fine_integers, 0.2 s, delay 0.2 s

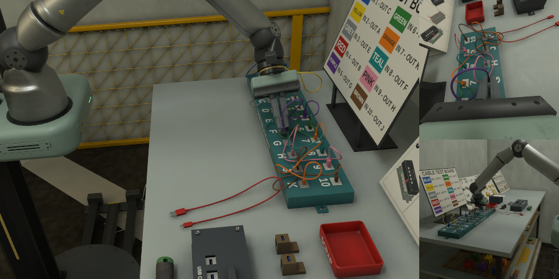R 646 -132 80, 9 -63 -77, -99 1 -12, 5. Camera 432 -1041 656, 3 83 -55, 100 -7 -5
64623,-13207,8001,18105,-19102,7768,478

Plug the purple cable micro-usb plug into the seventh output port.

65696,-13557,5742,17994,-19233,7949,392
